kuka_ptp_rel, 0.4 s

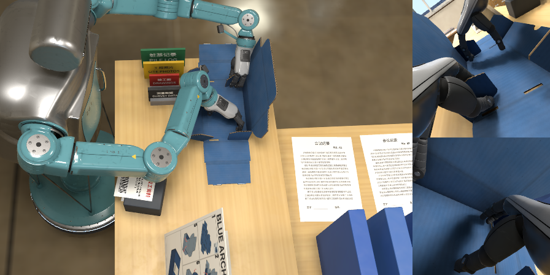R joints 85 -2 -90 78 38 -91 96, 554 58 30, 0 1 -100, 97 -26 0, 88, tips 21 -2 125, 21 99 125, 4 102 126. L joints 65 31 -39 55 96 -85 -64, 574 210 17, -17 -22 -96, -24 96 -17, 0, tips 22 -41 123, 20 -54 126, 4 -48 122. Torso joints 228. Base. Camera 478 -662 1453, 2 41 -91, 99 10 6

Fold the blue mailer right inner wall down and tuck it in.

R: PTP_REL {A1 5.67, A2 3.86, A3 7.91, A4 6.15, A5 8.64, A6 -11.68, A7 9.04}
R: GRIP(89.8)
R: SET_thumb({thumb_x -4.0, thumb_y -2.5, thumb_z -0.1})
R: SET_middle({middle_x 0.1, middle_y -1.2, middle_z 0.0})
L: PTP_REL {A1 0.05, A2 -0.10, A3 -0.03, A4 -0.25, A5 -0.03, A6 0.00, A7 -0.13}
